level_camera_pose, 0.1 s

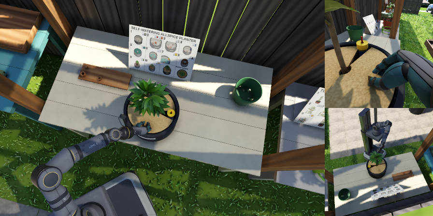R -91 1177 260, 20 77 60, 94 2 -34, 8, tips 13 29 104, 17 49 105, 4 50 105. Base. Camera 1395, 0 96 28, 100 0 0
R477794315520577560594502466008t500500500i500500500m500500500 B500500500

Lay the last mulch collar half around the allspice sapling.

R477796315520577560594502466000t501509497i500493497m500497499
